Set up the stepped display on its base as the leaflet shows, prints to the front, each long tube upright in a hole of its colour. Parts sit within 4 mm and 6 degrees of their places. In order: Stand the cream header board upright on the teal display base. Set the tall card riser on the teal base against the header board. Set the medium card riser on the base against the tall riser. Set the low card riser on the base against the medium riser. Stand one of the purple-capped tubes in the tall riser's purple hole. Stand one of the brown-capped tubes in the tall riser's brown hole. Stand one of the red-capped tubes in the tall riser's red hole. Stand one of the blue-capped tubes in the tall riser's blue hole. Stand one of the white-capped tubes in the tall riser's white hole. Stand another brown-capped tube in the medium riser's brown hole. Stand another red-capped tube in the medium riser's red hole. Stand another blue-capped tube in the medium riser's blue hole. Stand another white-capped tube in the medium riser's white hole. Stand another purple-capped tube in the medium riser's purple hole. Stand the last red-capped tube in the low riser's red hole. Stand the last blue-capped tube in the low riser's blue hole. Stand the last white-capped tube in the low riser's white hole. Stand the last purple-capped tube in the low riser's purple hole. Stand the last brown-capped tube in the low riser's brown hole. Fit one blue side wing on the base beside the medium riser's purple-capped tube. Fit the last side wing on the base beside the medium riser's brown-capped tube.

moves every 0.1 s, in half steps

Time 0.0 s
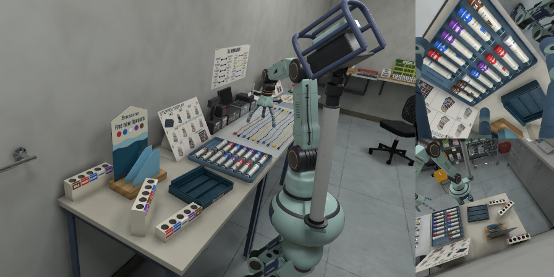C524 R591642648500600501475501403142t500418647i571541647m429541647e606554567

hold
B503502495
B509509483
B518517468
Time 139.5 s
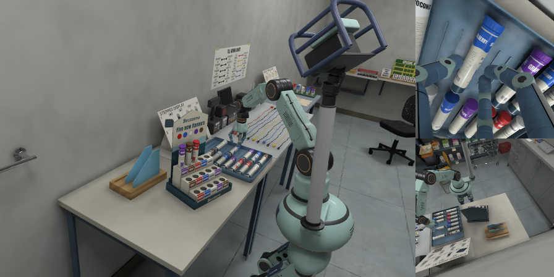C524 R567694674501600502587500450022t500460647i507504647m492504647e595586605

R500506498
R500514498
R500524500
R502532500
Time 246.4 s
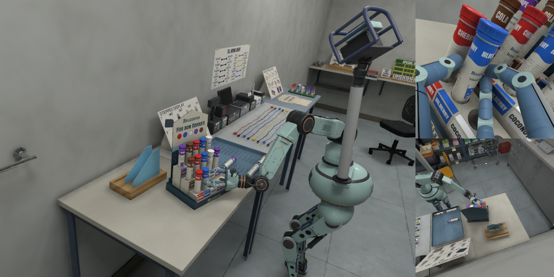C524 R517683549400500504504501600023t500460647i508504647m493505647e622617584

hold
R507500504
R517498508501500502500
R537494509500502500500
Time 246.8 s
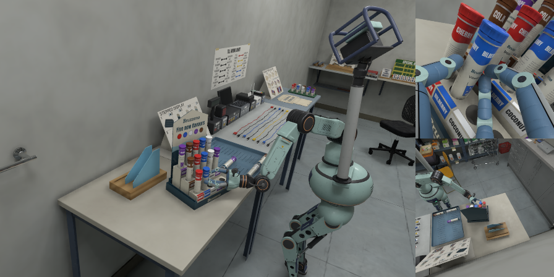C524 R520683550400499504504501600022t500460647i508504647m492504647e622616584

R555492509495506497500
R567492520484518490500
R570496535473530483500
R569500547466538477500
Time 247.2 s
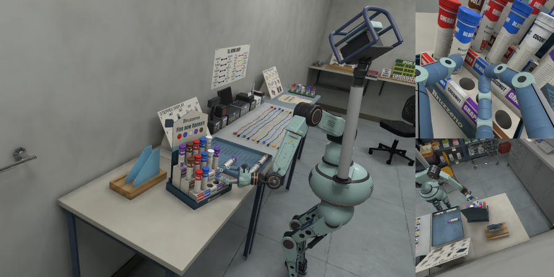C524 R534682556402511518519514597022t500460647i508504647m492504647e628606582

R567502555463542475500
R568502558459546474500
R568502558459546474500
R564504559459546474500
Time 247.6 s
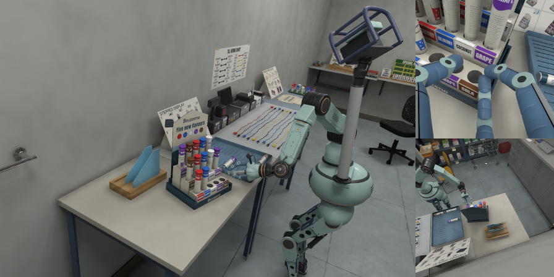C524 R549683570416537540552534578022t500460647i508504647m492504647e635593584

R564504559457546473500
R560506558459544474500
R558508557459546474500
R554510558457546475500
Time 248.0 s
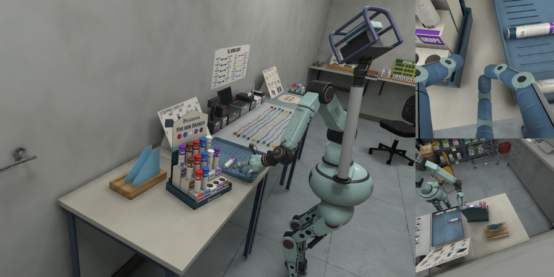C524 R563686583441565547580540545022t500460647i508504647m492504647e639581593

R550510557457546475500
R548510557459546476500
R546512556458546478500
R544514558458544480500
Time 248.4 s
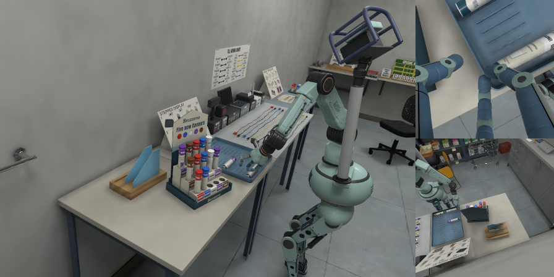C524 R574689595468587538594533504022t500460647i508504647m492504647e642573605

R544516558456546479500
R544516558456546477500
R540514557458544478500
R535514550463540483500
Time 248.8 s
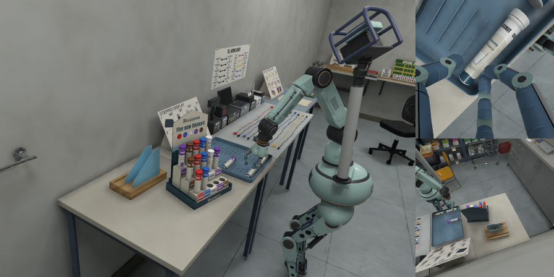C524 R583693608493599515593512465022t500460647i508504647m492504647e643569619

R529512540470532487500
R522508528478522489500
R512504517487514493500
R506502508495506497500
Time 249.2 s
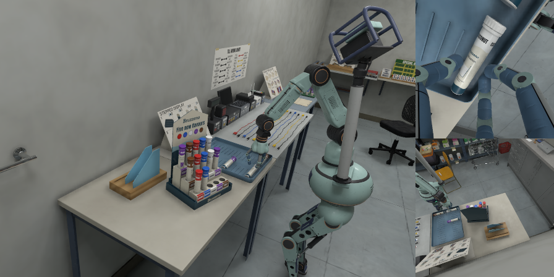C524 R587695613500600502587500450022t500460647i508504647m492504647e643568627

hold
hold
hold
R500506500
R500512500
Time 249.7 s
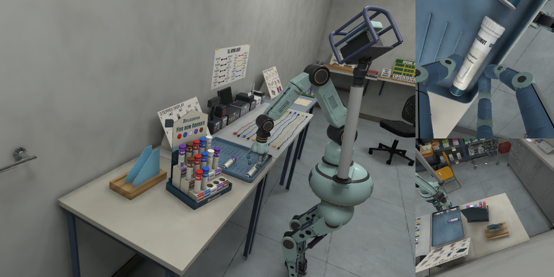C524 R588696613501600501587500450022t500460647i508504647m492504647e643568627

R500522500
R500530500
R500534500
R498532501
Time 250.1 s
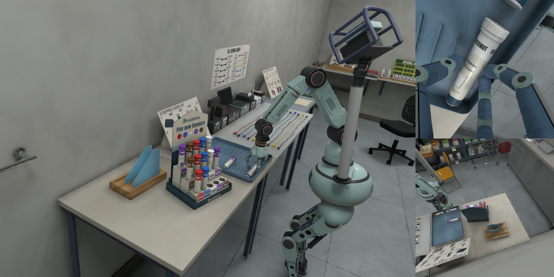C524 R588702613501600502587500450022t500460647i508504647m492504647e639571626

R498524501
R498514501
R498506501
Ri499500500m501500500
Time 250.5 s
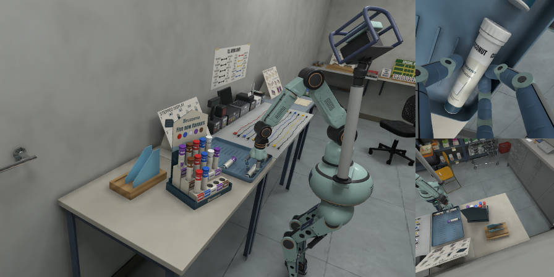C524 R587705613501600501587500450022t500460647i507504647m493504647e637573626

Ri498500499
Rm502499499
Rt500511500i497500498
Rt500517500i499500499m503498499
Rt500517500m503498499
Rt500518498i500498500m503497498
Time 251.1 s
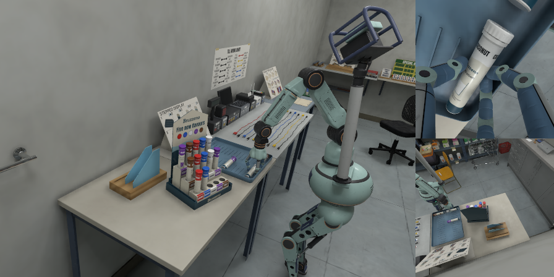C524 R587705613501600501587500450019t500468649i507507647m493507647e637573626

Rt500522494i500495499m503494497
Rt500526491i499492499m503491496
Rt500527489i498488498m502487495
Rt500528488i498484496m502484494
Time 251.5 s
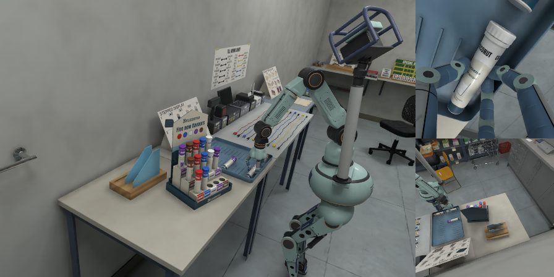C524 R587705613501600502587500450018t500471649i507508648m493508647e637573626

Ri496483495m504483493
hold
hold
hold
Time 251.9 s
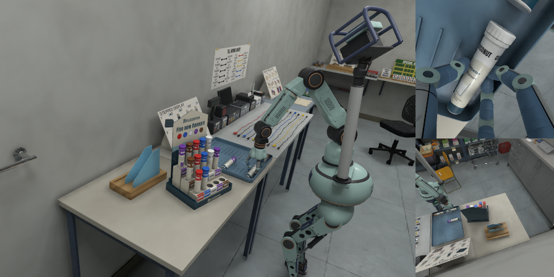C524 R587705613501600502587500450018t500470649i507508648m493508647e637573626

hold
hold
R502490499
R502472499500498498500
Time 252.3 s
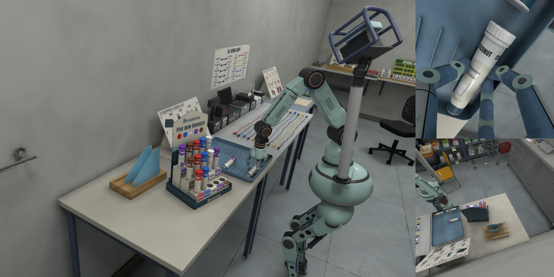C524 R587703613501600502587500450018t500471649i507508648m493508647e638573626

R496446493504492499500
R485426484512484501500
R471420466524470502500
R456422450533458500500
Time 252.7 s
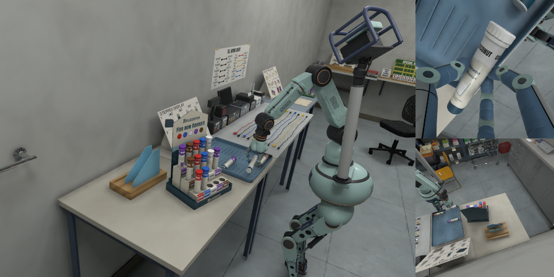C524 R583687608499599515594506467018t500471649i507508648m493508647e644568623

R448424442539450501500
R448426442541448502500
R448430442543448502500
R447436440544446504500
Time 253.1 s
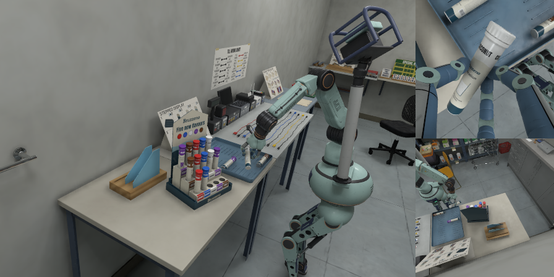C524 R571671596486590542599512508018t500471649i507508648m493508647e644570611

R445446439543446508500
R444458441540450512500
R444472443539452518500
R441486445540452522500
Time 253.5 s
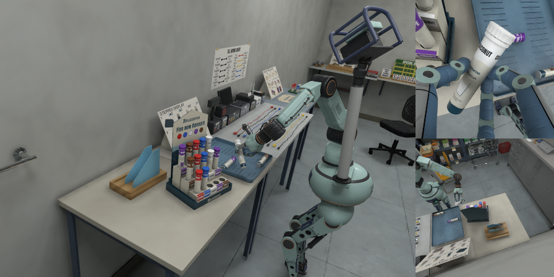C524 R559662583458571557587513547018t500471649i507508648m493508647e643575599

R439500446539452526500
R437512446538450530500
R436524448535452533500
R435532447534452537500
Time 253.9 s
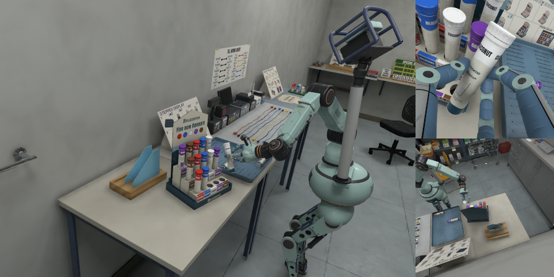C524 R544663571425542552562513578018t500471649i507508648m493508647e639584589

R433536447534452537500
R432538449532452537500
R439536454529456534500
R449532463526460529500
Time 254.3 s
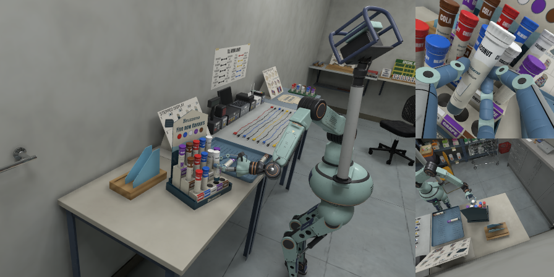C524 R529669559405509530530505595018t500471649i507508648m493508647e631599583

R467522476518472519500
R480514487510484511500
R491508496505492505500
hold
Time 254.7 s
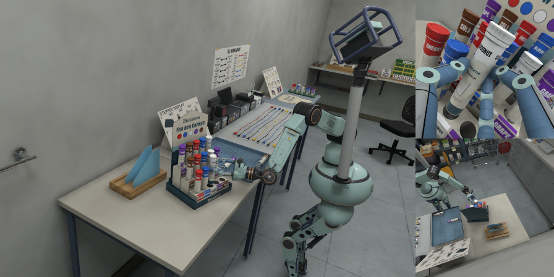C524 R525671556402500520520500598018t500471649i507508648m493508647e627606583

R500502502500498500500
hold
hold
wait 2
R500504500
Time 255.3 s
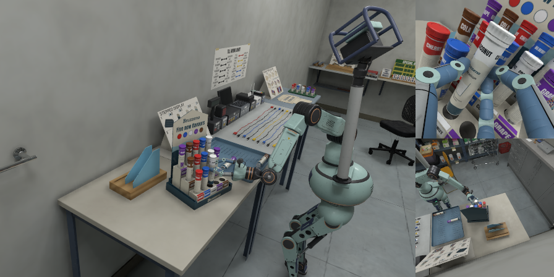C524 R525671556402500519519500598018t500471649i507508648m493508647e627606583

R500508500500500502500
R500516498501500504500
R500520498501500504500
R500528500
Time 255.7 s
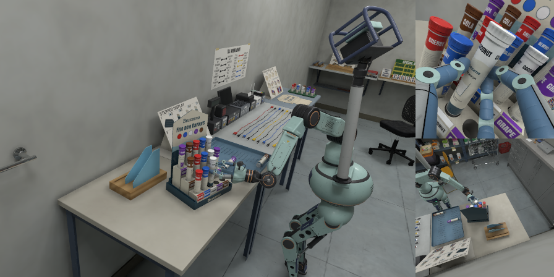C524 R525674556402497519519501598018t500471649i507508648m493508647e626609582

R500532500
R502532500
R501530502
R500524502
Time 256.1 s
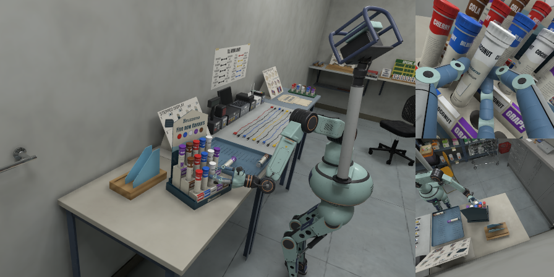C524 R526681556402497519519501598018t500471649i507508648m493508647e625614581

R500516502
hold
hold
hold
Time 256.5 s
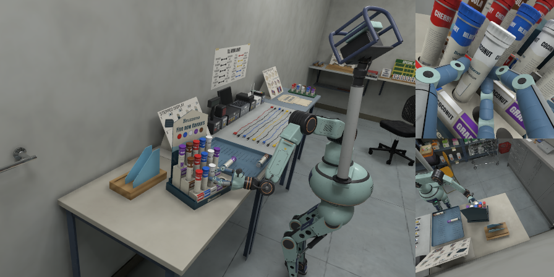C524 R525683556402497519519501598018t500471649i507508648m493508647e624616581

Rt500484499i501493497m501492499
Rt500486498i503491497m501489498
Rt500488497i505489496m502487497
Rt500486497i501496498
